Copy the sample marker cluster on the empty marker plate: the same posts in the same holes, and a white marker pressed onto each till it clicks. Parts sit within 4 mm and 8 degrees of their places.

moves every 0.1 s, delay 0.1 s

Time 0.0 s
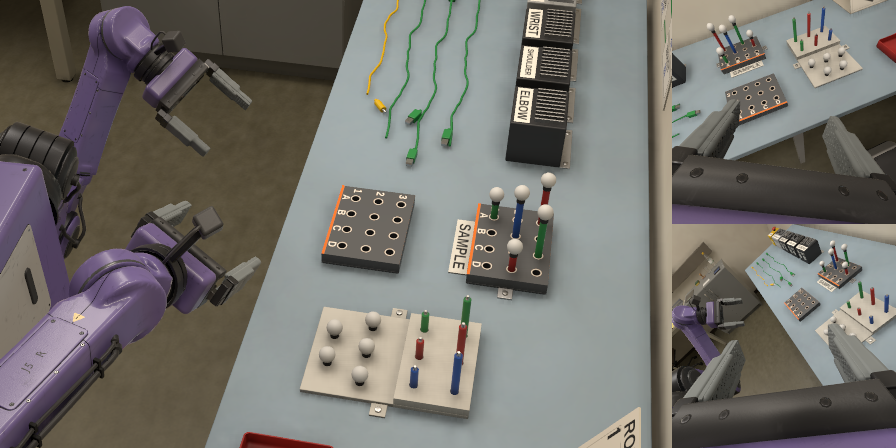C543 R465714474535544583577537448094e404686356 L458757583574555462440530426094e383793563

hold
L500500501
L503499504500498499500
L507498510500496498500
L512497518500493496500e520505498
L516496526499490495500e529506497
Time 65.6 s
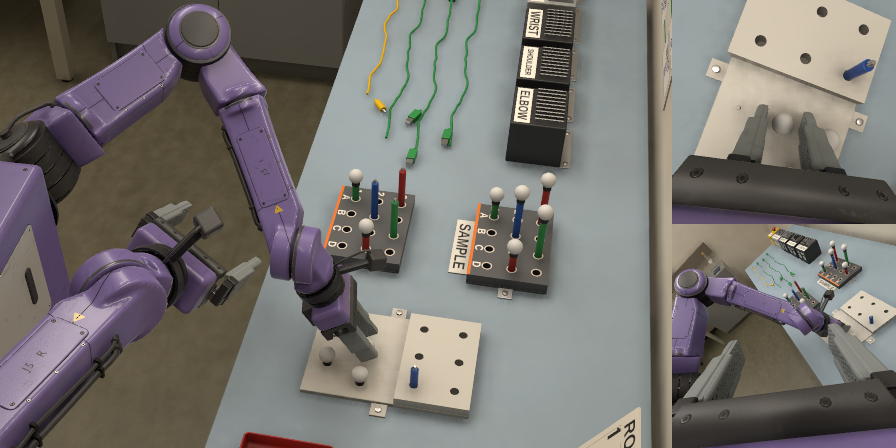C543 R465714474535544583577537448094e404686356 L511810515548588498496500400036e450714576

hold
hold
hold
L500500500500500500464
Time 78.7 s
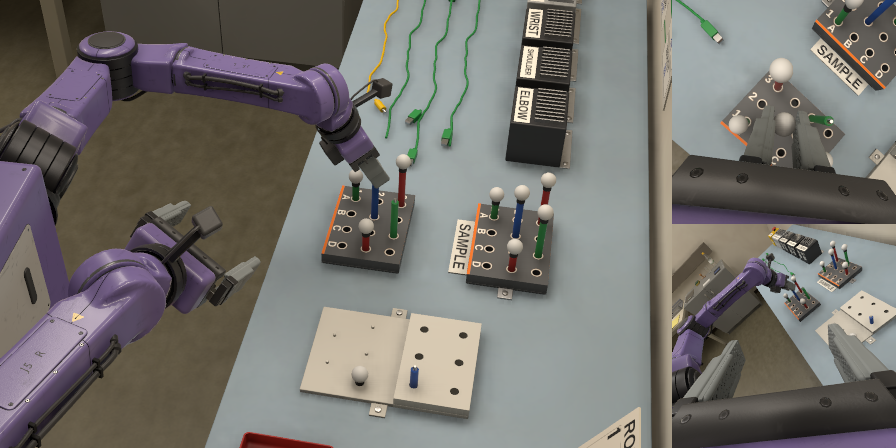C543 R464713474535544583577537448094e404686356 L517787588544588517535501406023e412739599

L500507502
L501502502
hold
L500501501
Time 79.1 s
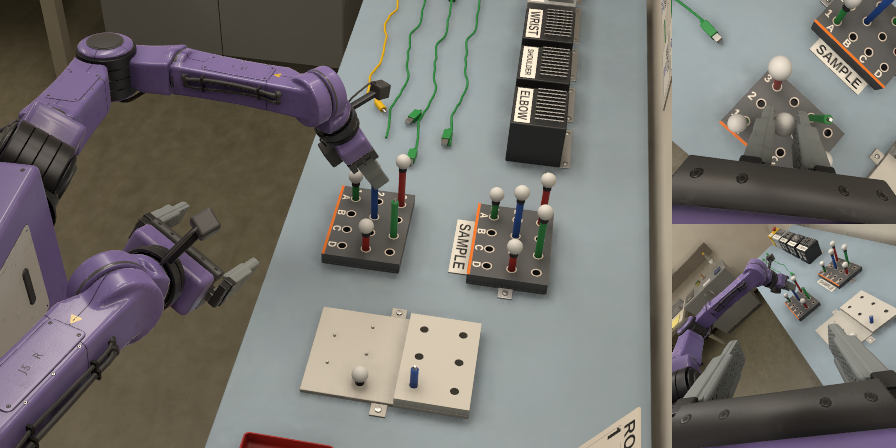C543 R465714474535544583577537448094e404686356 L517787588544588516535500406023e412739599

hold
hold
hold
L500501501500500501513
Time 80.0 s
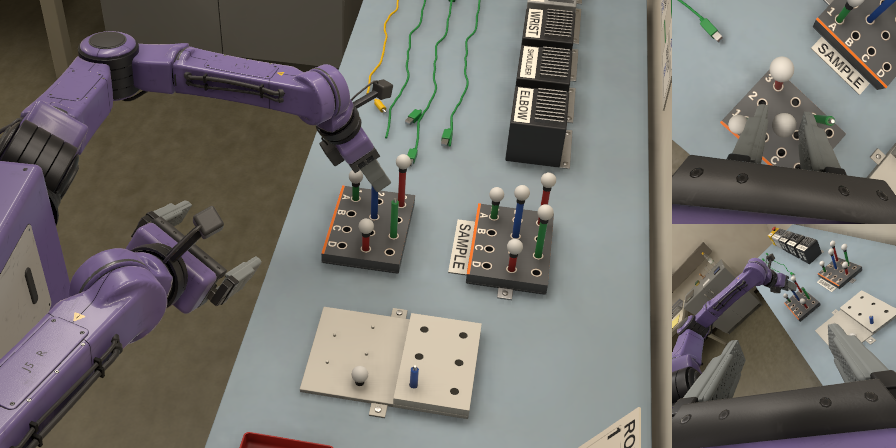C543 R465714475535544583577537448094e404686356 L517788588543589516535501406036e412739599

L500477497
L499472484500502500500
L497475469500504500500
L496484453500506500500
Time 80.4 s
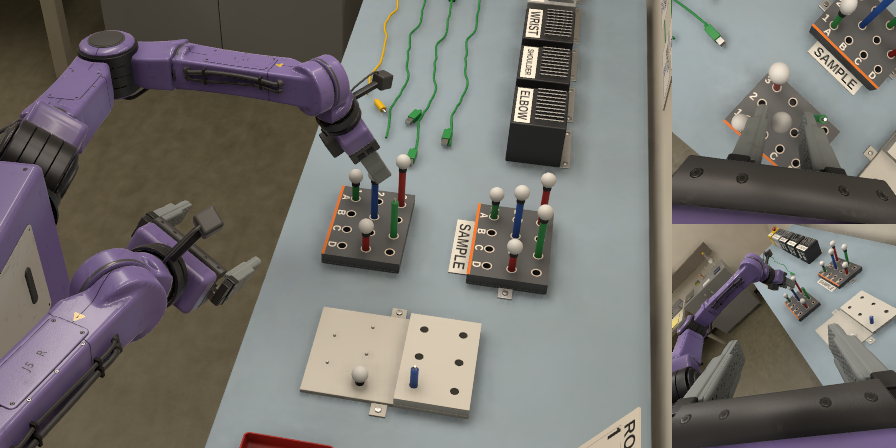C543 R465714475535544583577537448094e404686356 L517781586543589516534500406036e413737599

L496491443500507500500
L495497437500509500500
L495499435500510500500
L494500435500511500500
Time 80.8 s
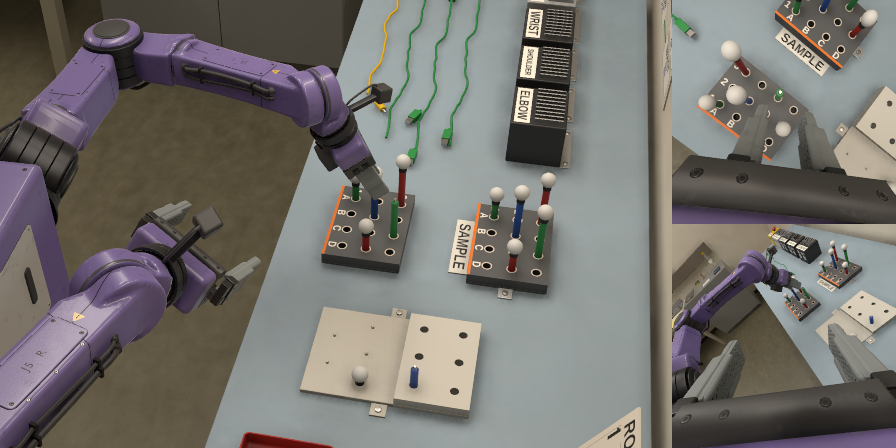C543 R465714475535544583577537448094e404686356 L515777566545589512525501403036e417730599

L494500435499511500500
L494500435499512499500
L494501435499512499500
L495501435499512499500
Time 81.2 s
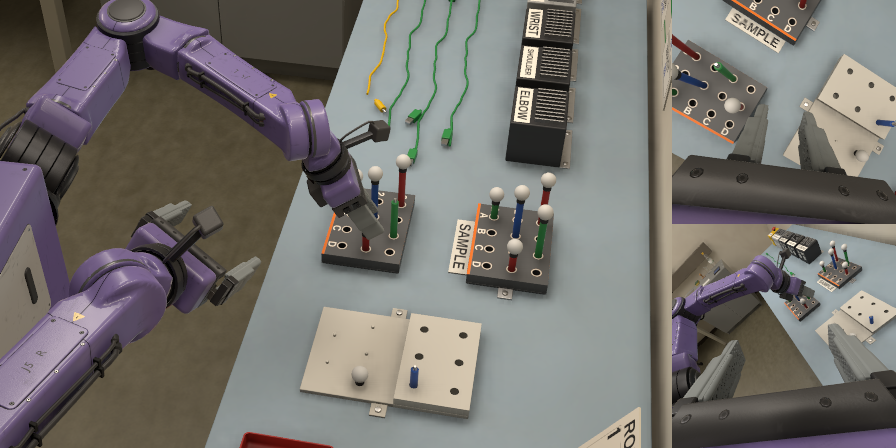C543 R465714475535544583577537448094e404686356 L513777543546588506512501401036e426717594

L495503434499512500500
L495507435499512500500
L494513436499511500500
L495523441499510500500
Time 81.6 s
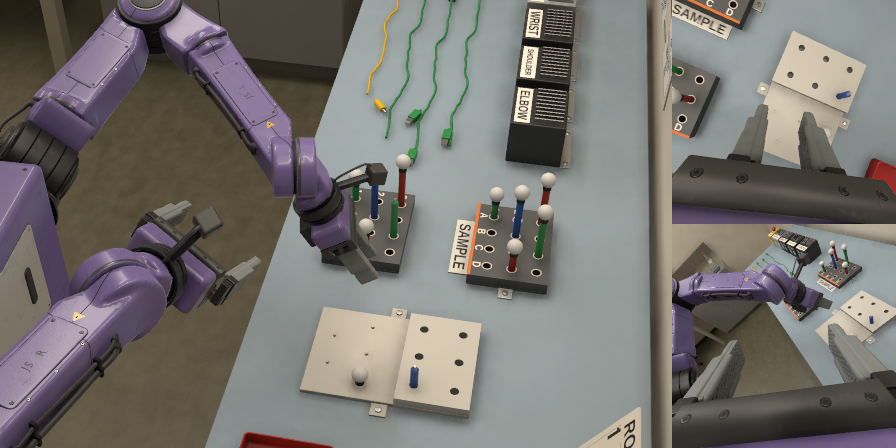C543 R465714475535544583577537448094e404686356 L510779520547588500498501400036e438705583

L495532448499510500500e536494465
L497541461499509499500e531506472
L498544475499507499500e525514480
L499539488499505499500e518516487
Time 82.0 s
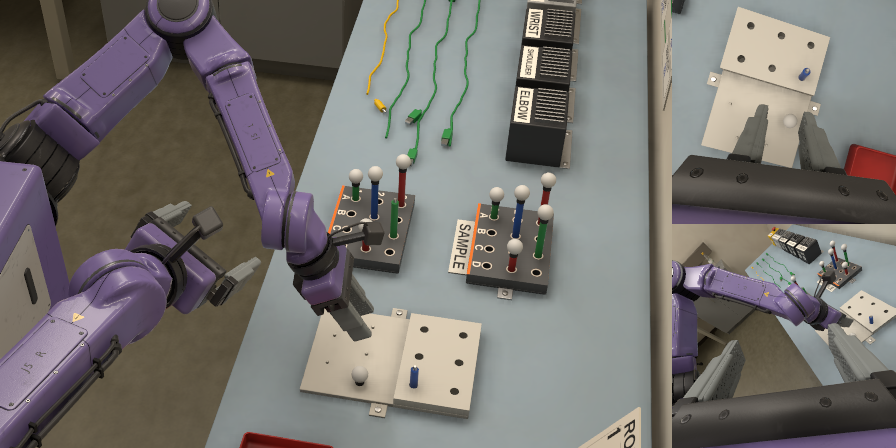C543 R465714474535544583577537448094e404686356 L508793502547588494486501401036e450704572

L500530496e512513493
L500517499e506508497
Le502504499
L500501500500500500500
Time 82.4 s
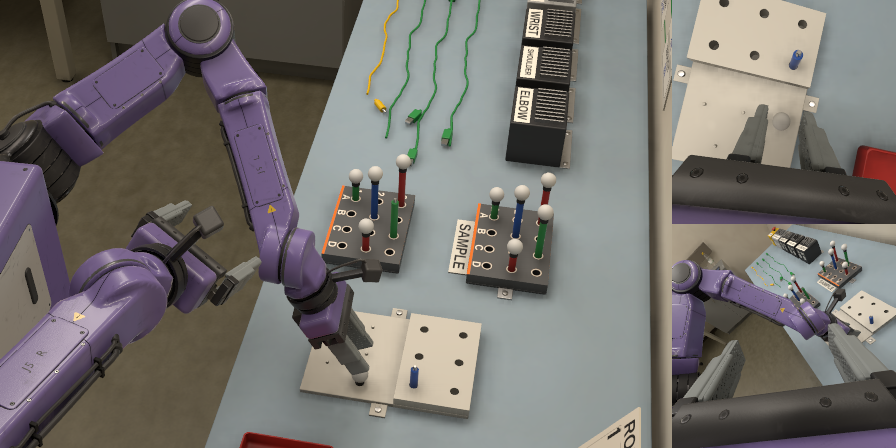C543 R465714475535544583577537448094e404686356 L508801501547588493484500401036e453708570

hold
hold
L500513501
L500525501
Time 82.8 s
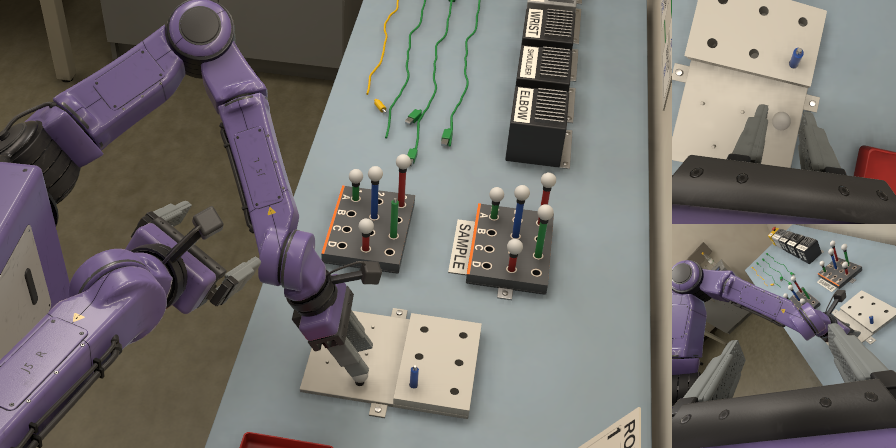C543 R465714474535544583577537448094e404686356 L508800501547588493484500401036e453708570

L500530501
L500524500
L500514500
Le502506500
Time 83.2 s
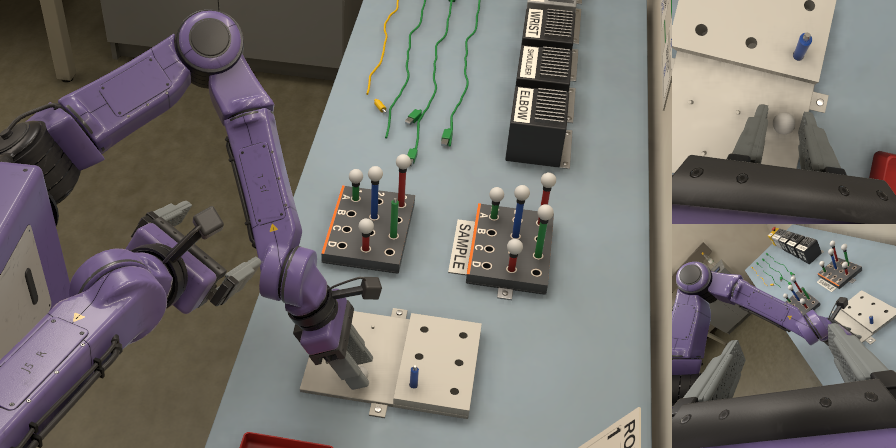C543 R465714474535544583577537448094e404686356 L508810502547588493484500401036e456712567

hold
hold
hold
L500500500500500500464
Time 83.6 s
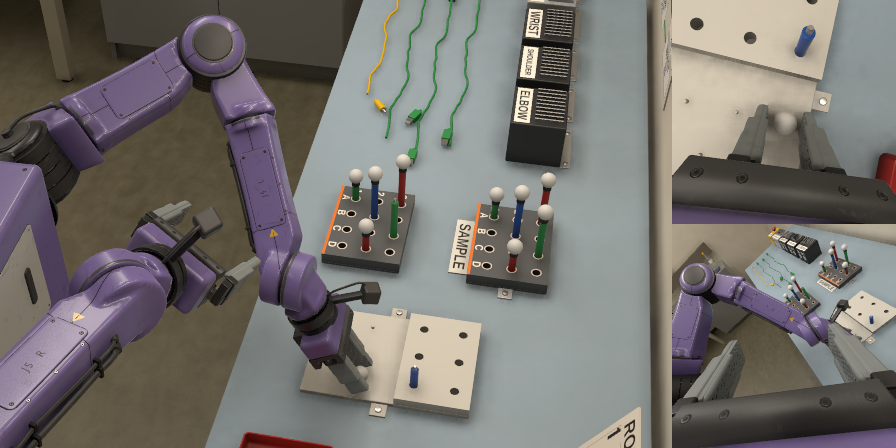C543 R465714475535544583577537448094e404686356 L508811502547588493484500401036e456712568

hold
hold
hold
L500498500
L500490500
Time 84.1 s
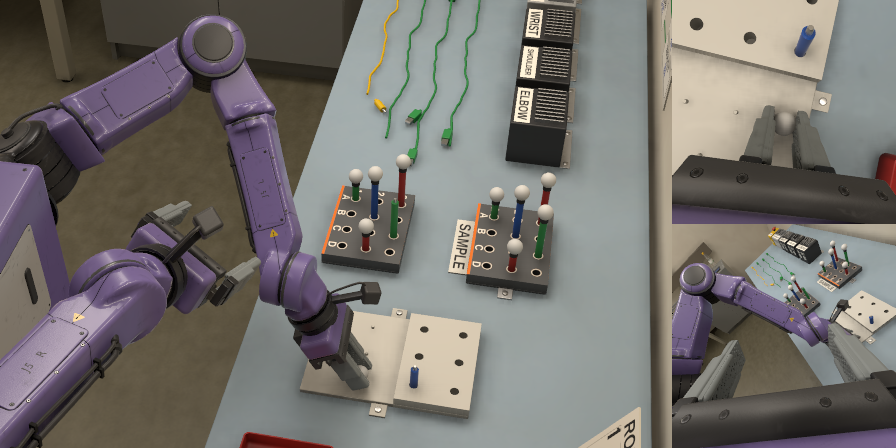C543 R465714474535544583577537448094e404686356 L508811502547588493484500401023e456712568

L500480501500499500500
L500466504500497500500
L502455509500495500500e482482514
L504449519500494500500e475483521
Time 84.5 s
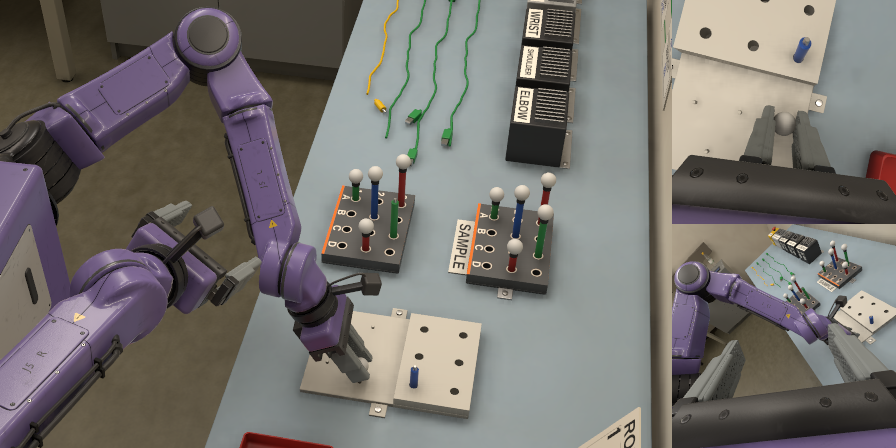C543 R465714474535544583577537448094e404686356 L508800503547588494487500401023e452707571

L507449531500492500500e470488527
L509455544500491500500e467495529
L511463553501489500500e466503531
L512473559501488501500e467511531
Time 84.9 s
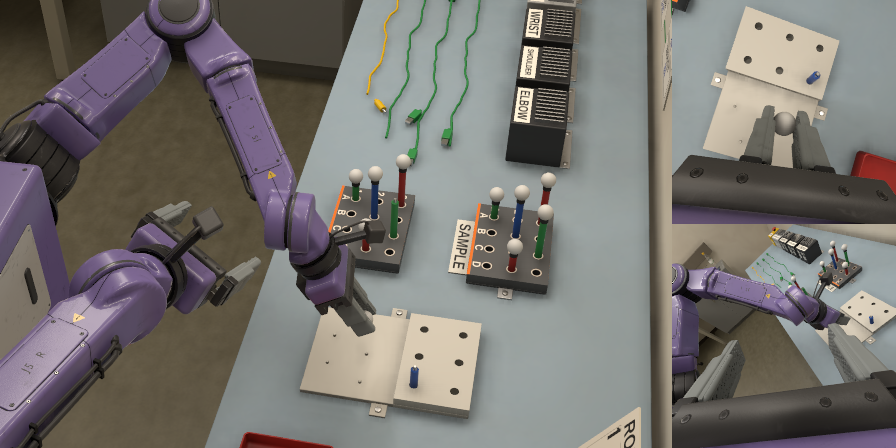C543 R465714474535544583577537448094e404686356 L511784516548588498497500400023e441705581

L513481563501488501500
L513488565501488500500
L513492566501488500500
L513496567501488500500
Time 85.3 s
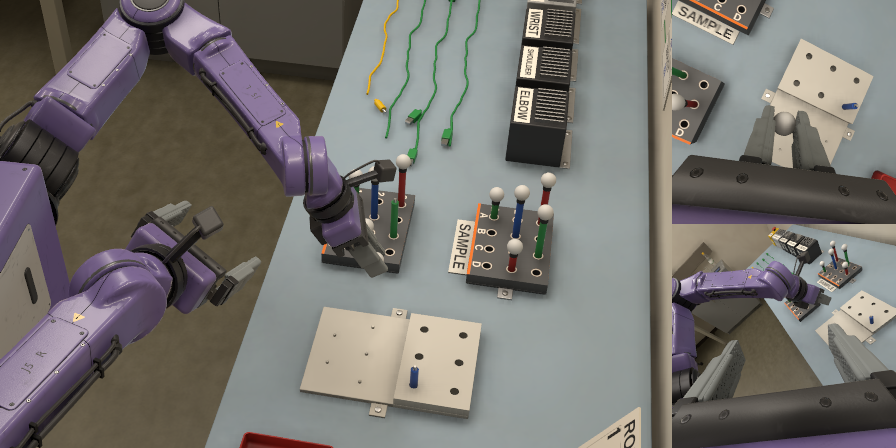C543 R465714474535544583577537448094e404686356 L516779535547588504509500400023e430712591

L513498567501488500500
L513501567501489500500
L513502566501490500500
L512504562501491500500
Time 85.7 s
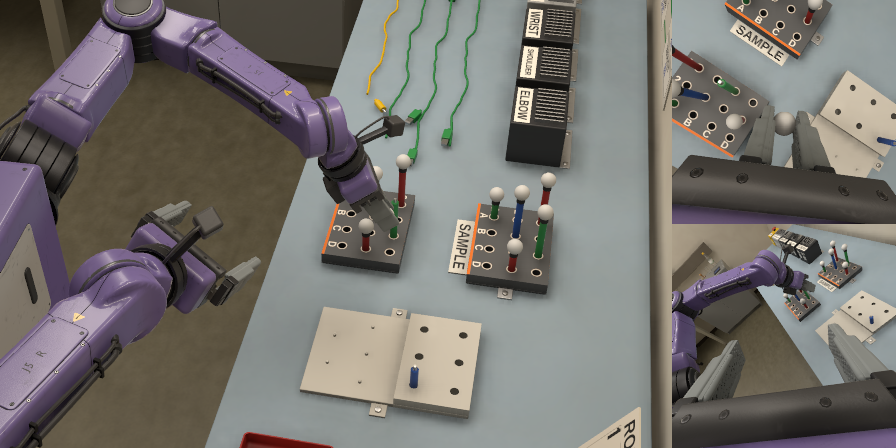C543 R465714474535544583577537448094e404686356 L521778561546588511524500403023e423720596

L511506555501493500500
L507512538501495500500
L504516521
L501514507
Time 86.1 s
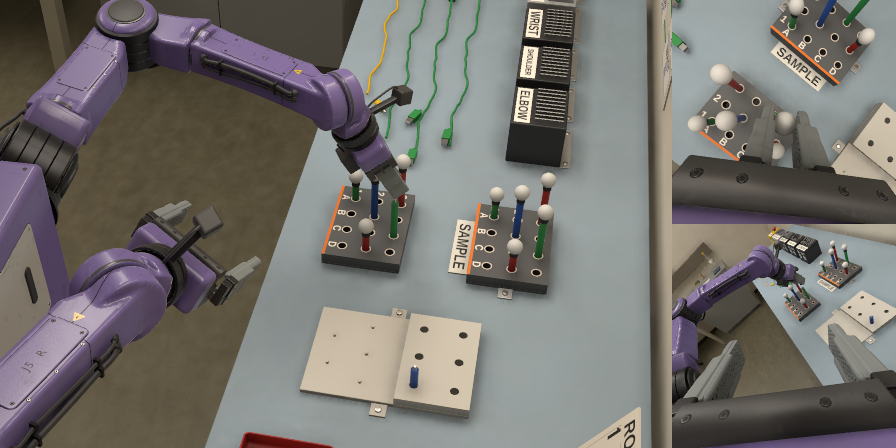C543 R465714475535544583577537448094e404686356 L524781575545588515530500405023e422723597

L500507502
hold
hold
hold
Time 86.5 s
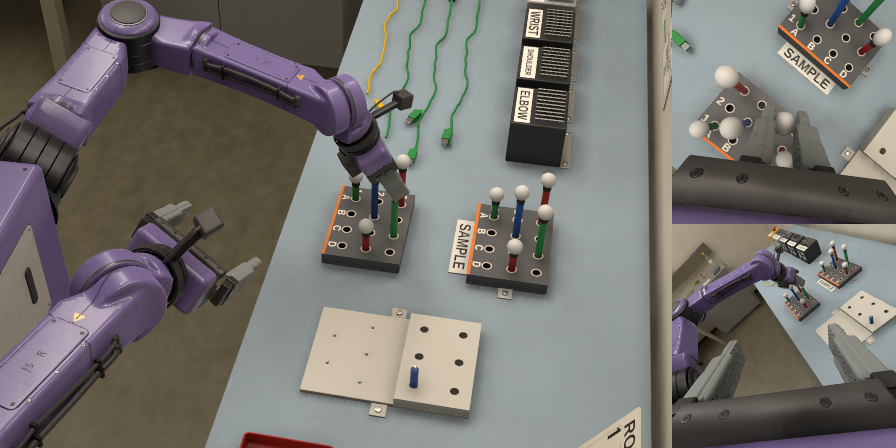C543 R465714474535544583577537448094e404686356 L524784576545588515531501405023e422723597

L500503500
L500506500
L500510500
L500512500
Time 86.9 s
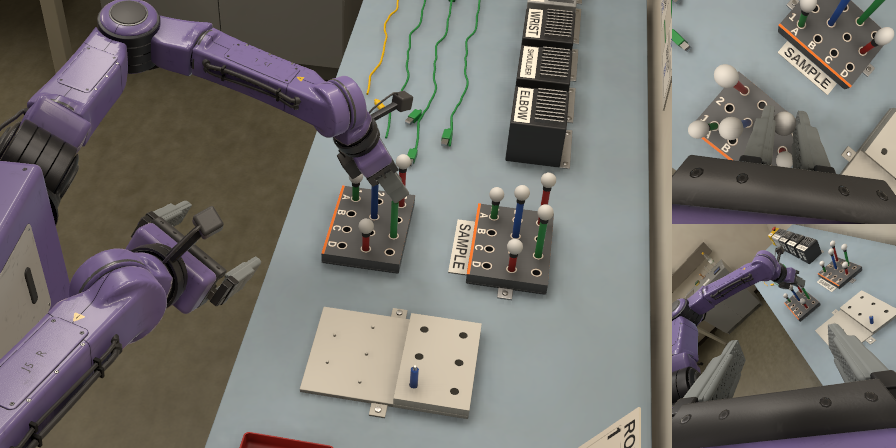C543 R465714474535544583577537448094e404686356 L524785576545588515531501405023e422723597

L500515500
L499516500e501504500
L499514500
L499513501
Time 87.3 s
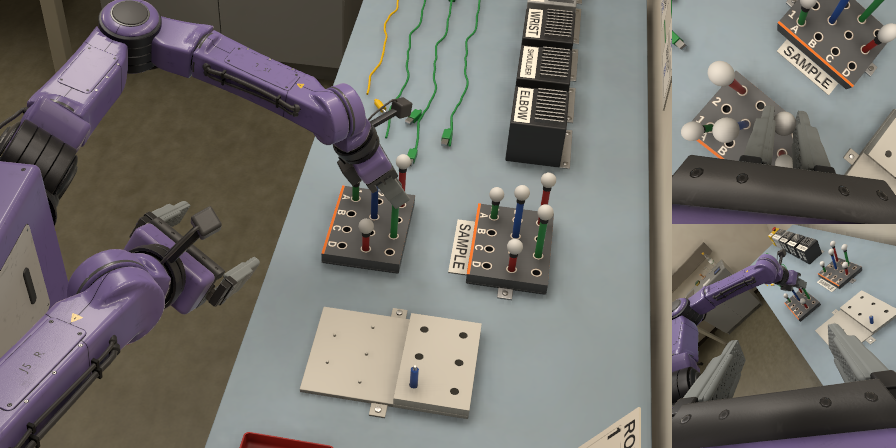C543 R464713474535544583577537448094e404686356 L524787576547587516530501405023e422724597

L500507502
L500502503
L500501502
hold
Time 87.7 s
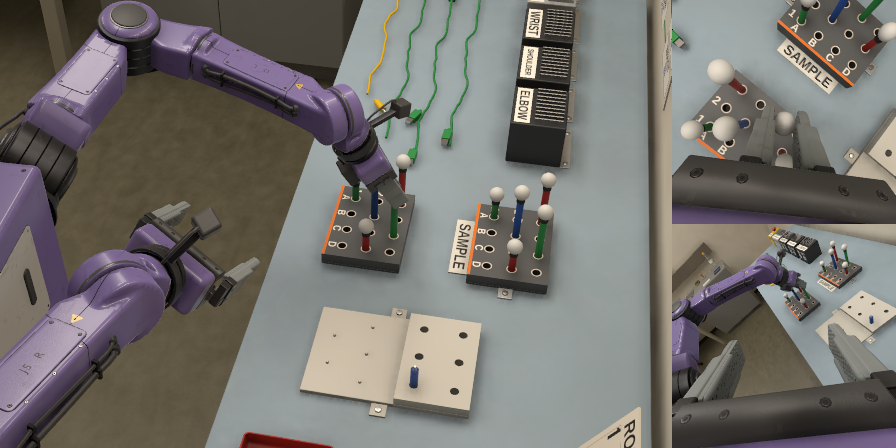C543 R465714474535544583577537448094e404686356 L524787576546588515530500405023e422725597

hold
hold
L499501501500500500515
L500501501
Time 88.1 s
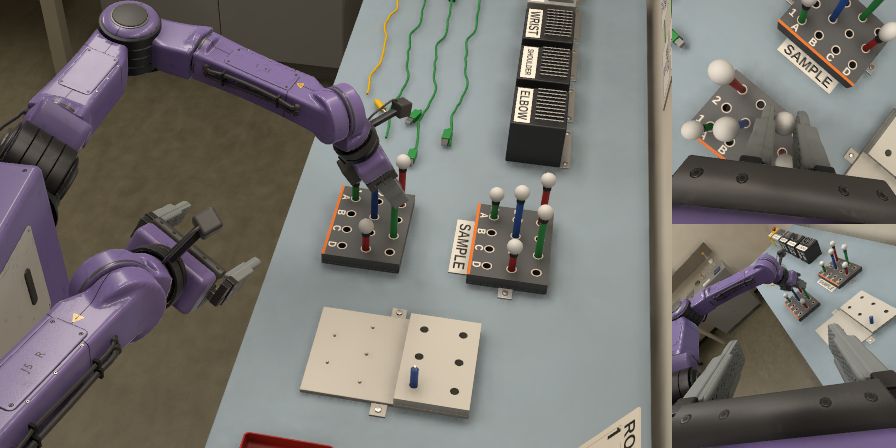C543 R465714474535544583577537448094e404686356 L524788576545588515531500405031e422725597

hold
hold
L500494499
L500483499
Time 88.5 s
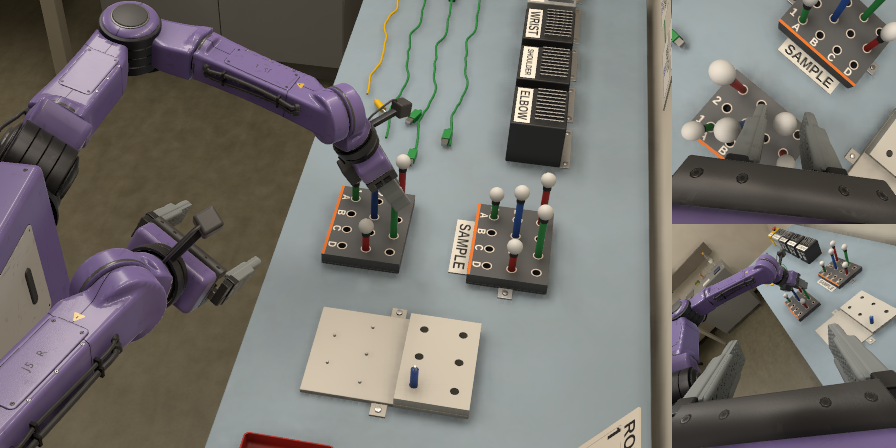C543 R465714475535544583577537448094e404686356 L524787576545588515531500405038e422725597

L499470500500499500500
L498459501500497500500
L494452504500495501500
L486450507500492501500
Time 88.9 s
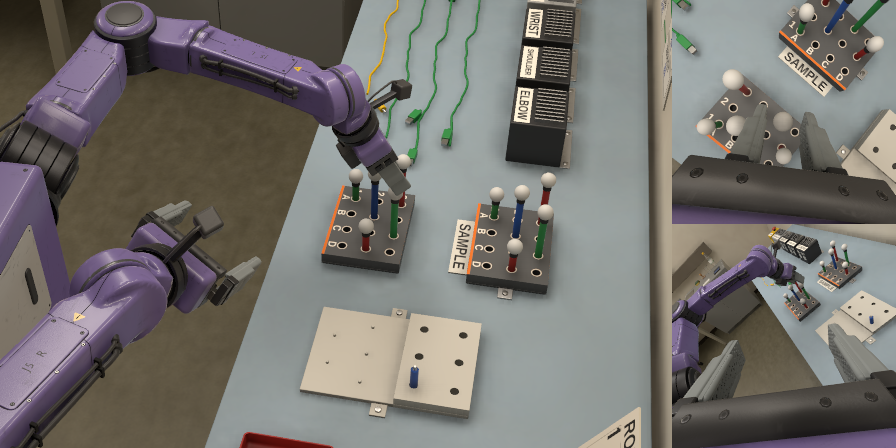C543 R465714475535544583577537448094e404686356 L523773577545588517534500406038e420725597

L476458513500491501500
L466473518500490500500e478536507
L463488521500492500500e474541505
L465497521500493501500
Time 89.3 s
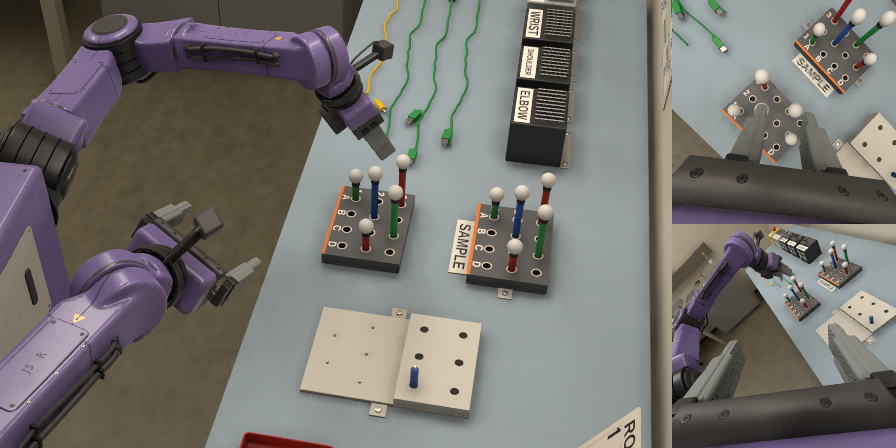C543 R465714475535544583577537448094e404686356 L512763583543588521543500410038e414735599

L475500516
L487500508
L495500502501499501500
L499500500
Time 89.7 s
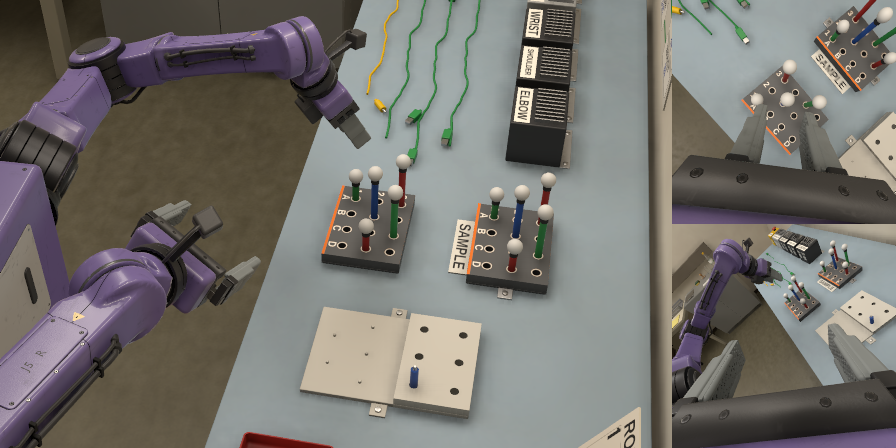C543 R465714475535544583577537448094e404686356 L507763586542588522546500411038e409741600

hold
hold
hold
hold
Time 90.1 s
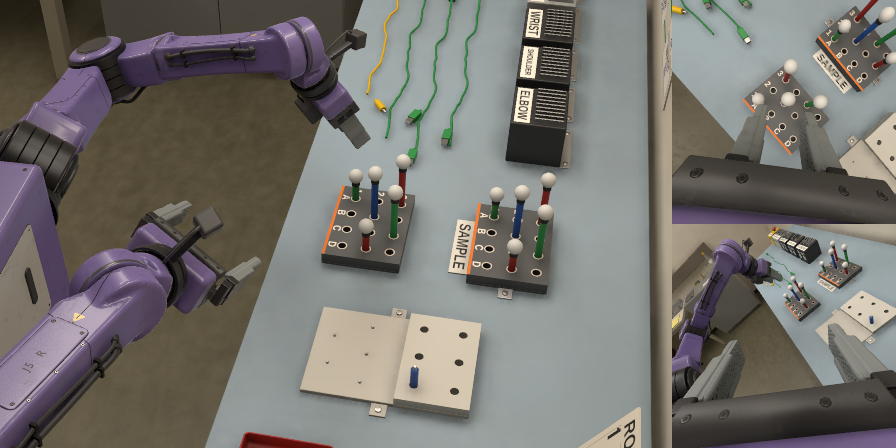C543 R465714475535544583577537448094e404686356 L507763586541588522546501411038e409741600

hold
hold
hold
hold
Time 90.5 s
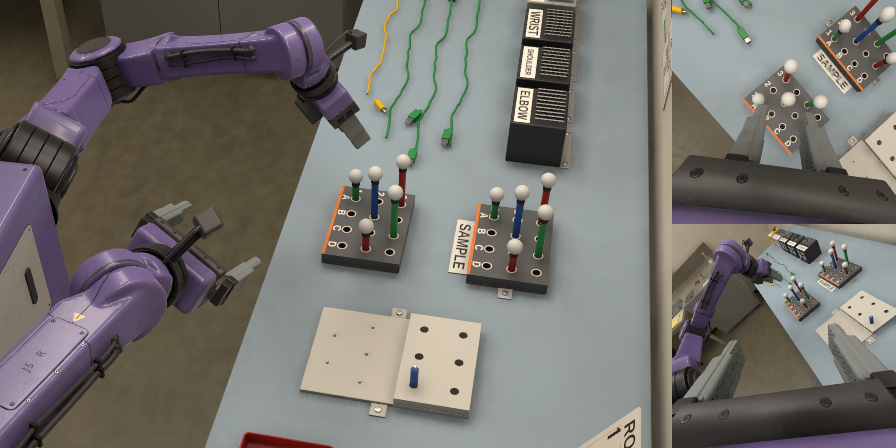C543 R465714475535544583577537448094e404686356 L507763586541588522546501411038e409741600

done
